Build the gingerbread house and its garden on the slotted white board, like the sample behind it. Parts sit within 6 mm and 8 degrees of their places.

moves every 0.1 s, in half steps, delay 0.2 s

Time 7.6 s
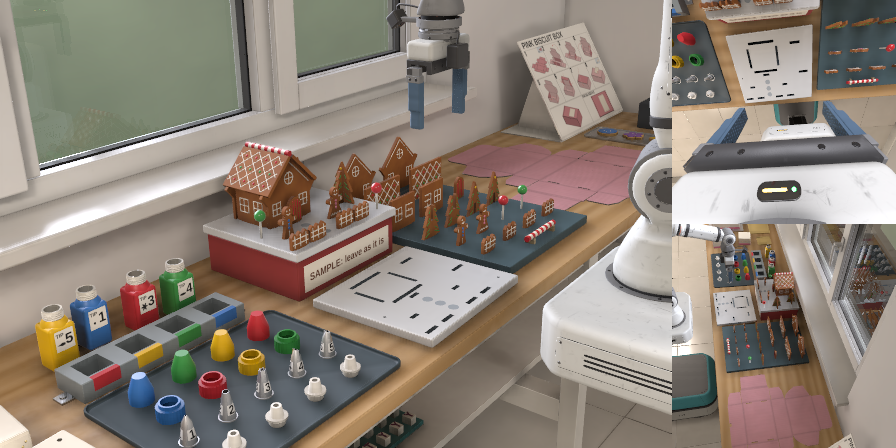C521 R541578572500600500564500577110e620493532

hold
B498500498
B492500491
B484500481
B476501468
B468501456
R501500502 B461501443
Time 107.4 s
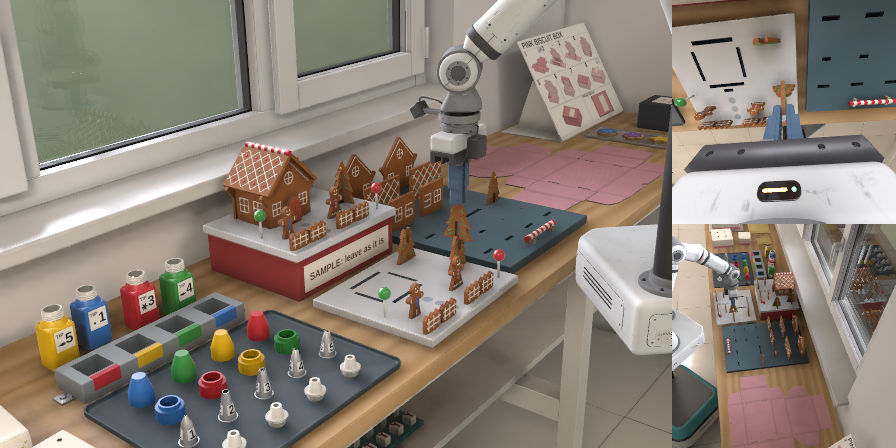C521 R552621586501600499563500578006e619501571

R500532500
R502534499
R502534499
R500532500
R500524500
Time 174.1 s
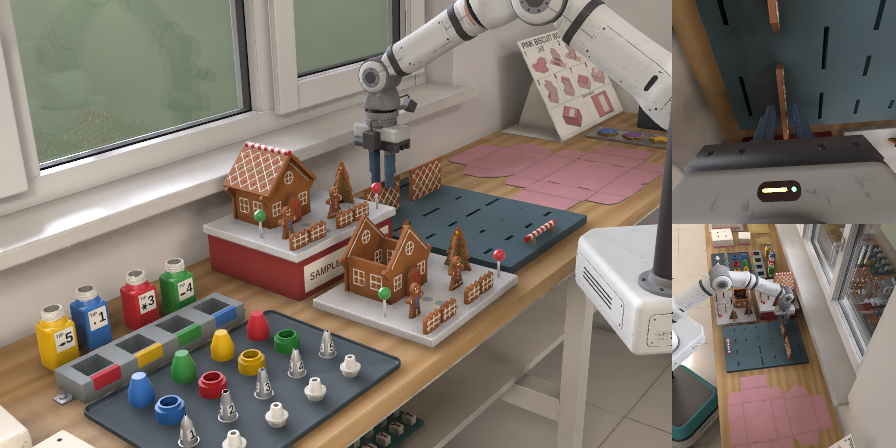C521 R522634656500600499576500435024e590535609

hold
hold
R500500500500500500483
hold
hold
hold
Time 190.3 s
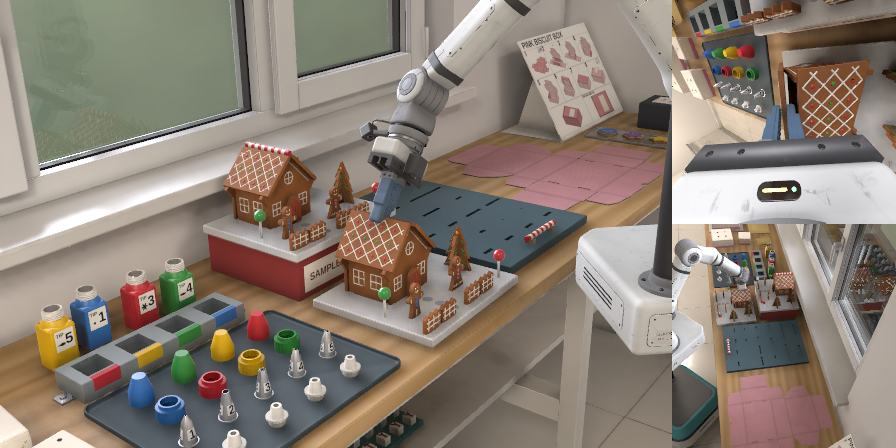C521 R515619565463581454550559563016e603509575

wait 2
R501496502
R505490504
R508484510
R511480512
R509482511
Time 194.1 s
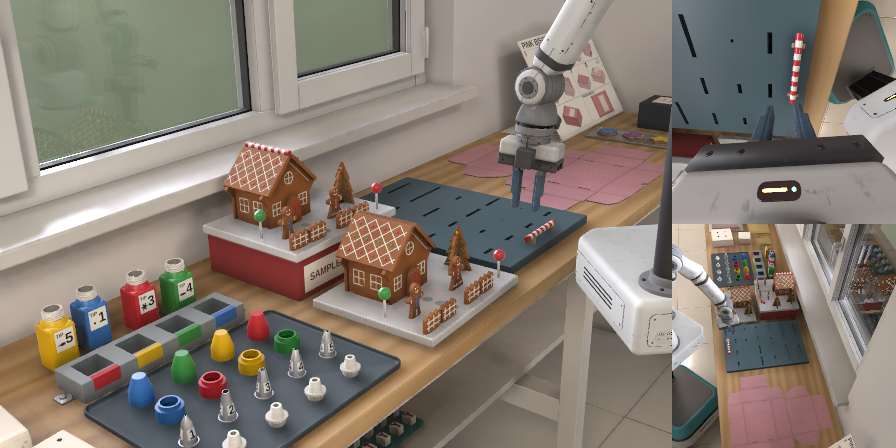C521 R591636616495600498582503443028e631499586

R515530510501506497500
R506518503
hold
hold
hold
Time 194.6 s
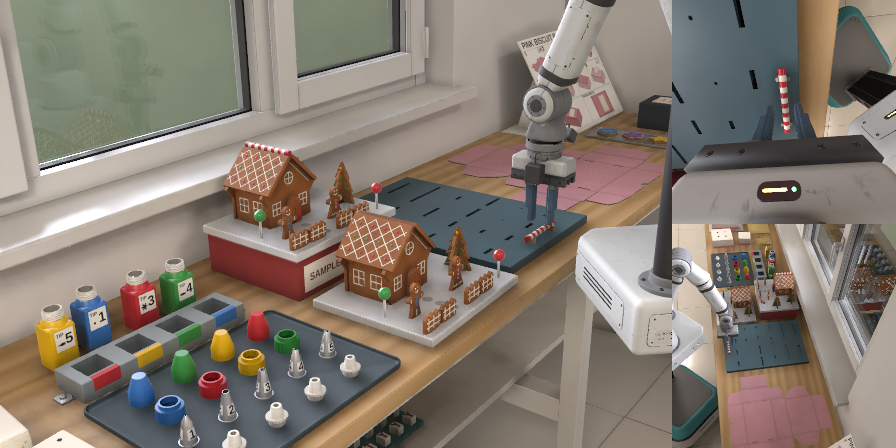C521 R597643619499600499576500436028e627502591

R499508498502500499500
R502516499
R502522499
R500520500
R500514500
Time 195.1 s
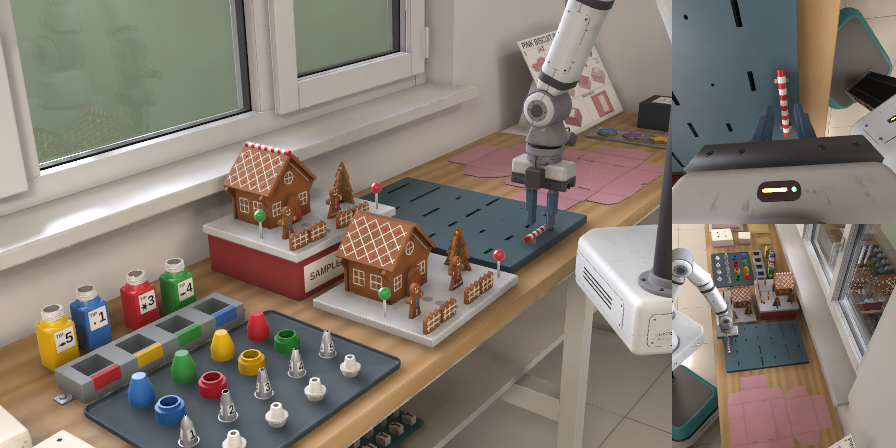C521 R597646619500600500577500436028e625503593

R500506500
R502502499
hold
hold
hold
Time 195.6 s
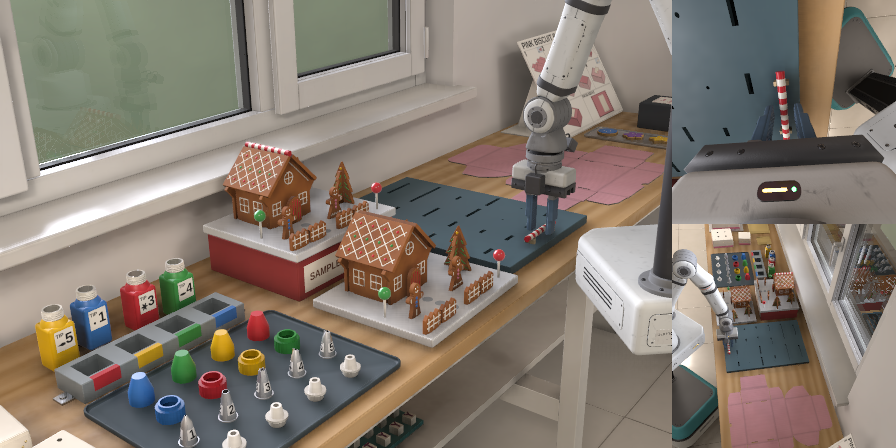C521 R597648619500600500576500436028e623504594

R500500500500500500481
hold
hold
hold
hold
R500500500500500500497
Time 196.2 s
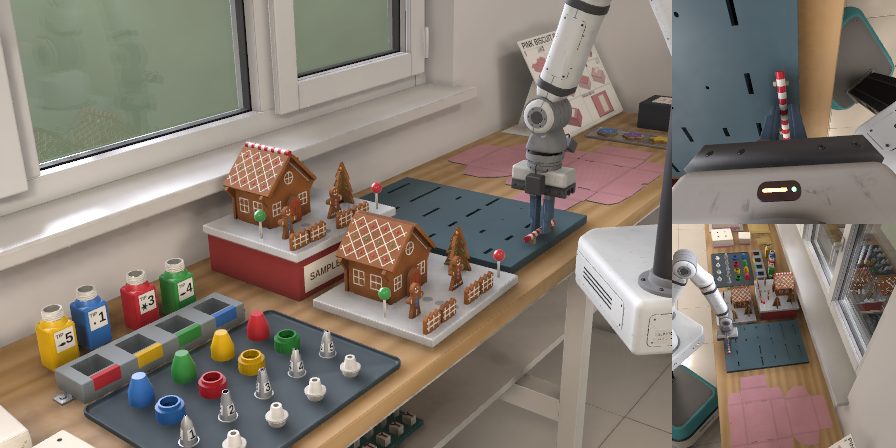C521 R597648619500600500576500436011e623504594

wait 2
R499490498
R496472497
R482456487500494500500
R455448472500482500500
R434452459500470500500
R428458453500464500500
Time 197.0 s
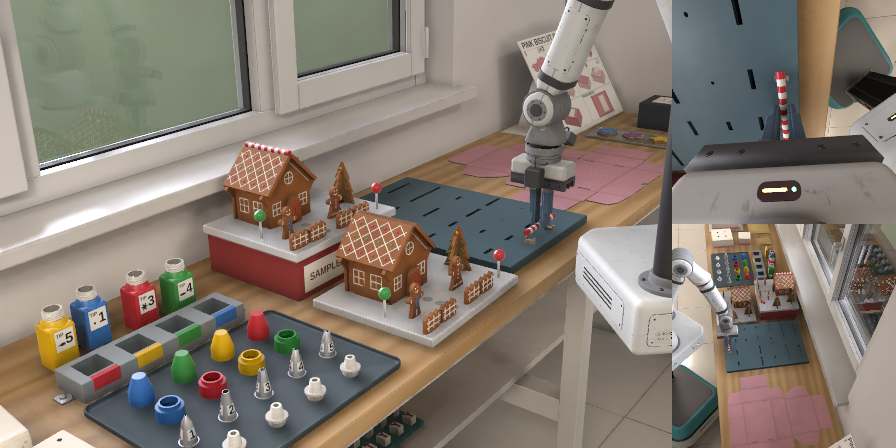C521 R594642617500600500578500438010e627501588

R431464454500460500500
R435468456500460500500
R438472459500460500500
R439474460498460501500
R440476462498460501500
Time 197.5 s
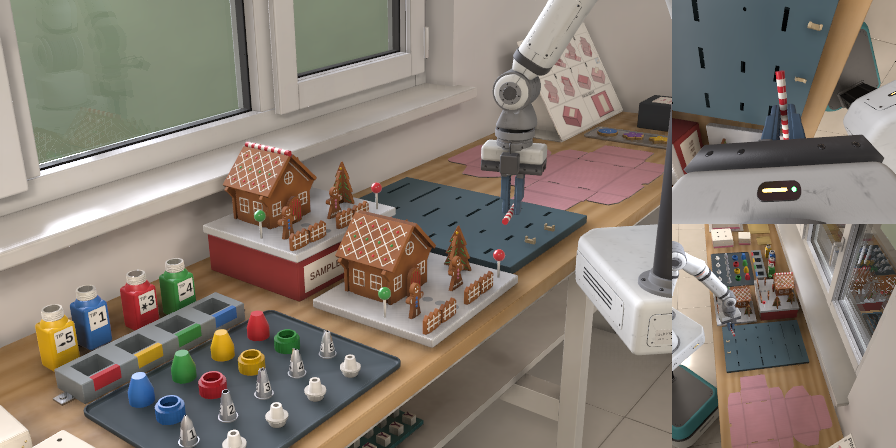C521 R577632606500600501594500466010e625499579

R443478463500460500500
R446478464500460500500
R446478464500460500500
R444478465498460501500
R444480465498462501500
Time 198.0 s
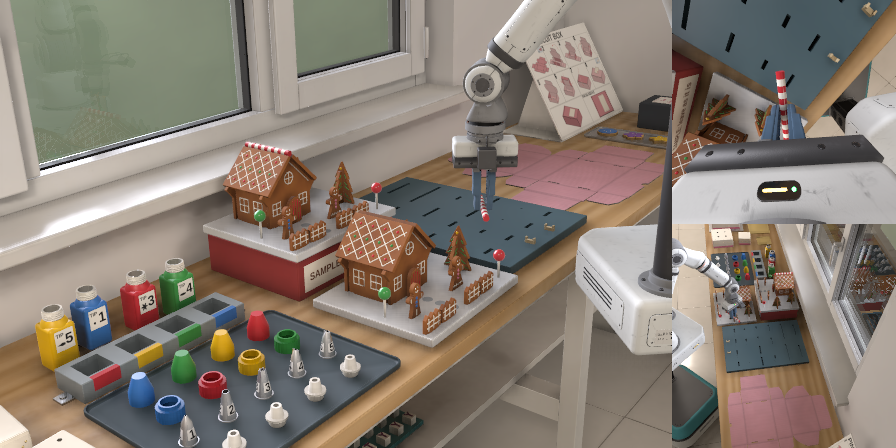C521 R562626597500600500600500501010e621500575

R446480464500462500500
R445478462500460500500
R442478461500460500500
R440480462498460501500
R439480460498460501500
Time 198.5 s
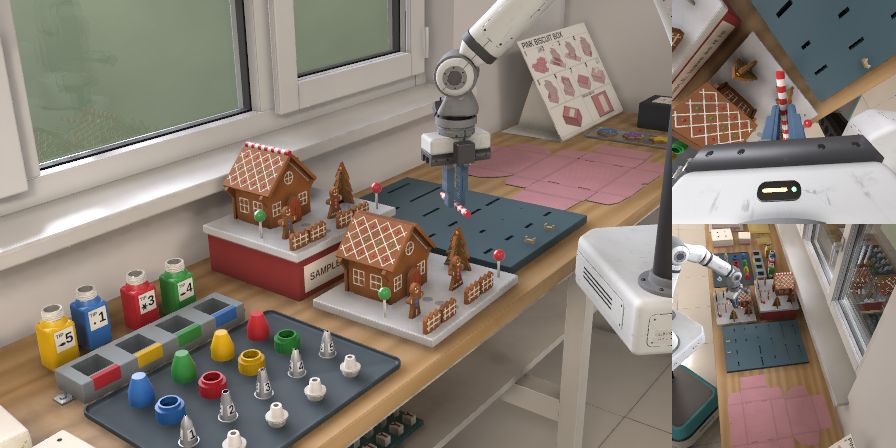C521 R548620588500600500593500536010e616502571

R436478458500460500500
R434478454500462500500
R430480452500462500500
R432484455500466500500
R438490459500472500500
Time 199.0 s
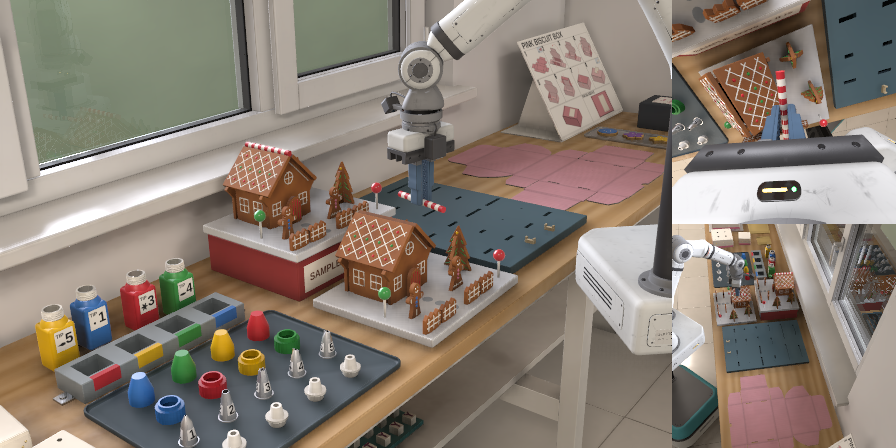C521 R532615577500600500576500565010e607506568

R450498468498482501500
R469506481
R485510490
R495508496500498500500
hold
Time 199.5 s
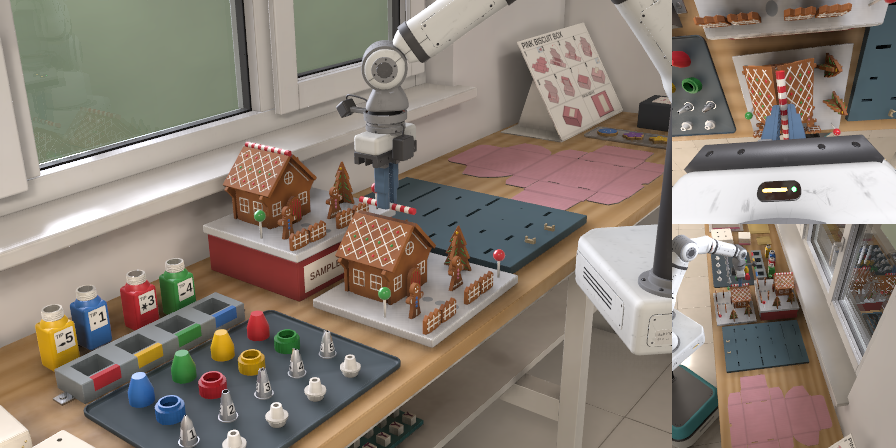C521 R519614569500600500563500578010e599511565

hold
hold
R502504499
R502510499501500502500
R502514499
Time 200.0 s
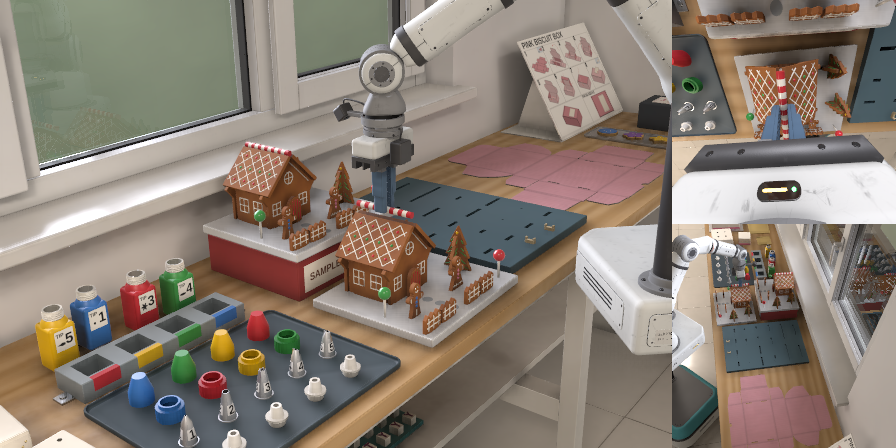C521 R519615569500600500562500578010e599511565

R501512502
R501508502
R500504500
R500502500
hold
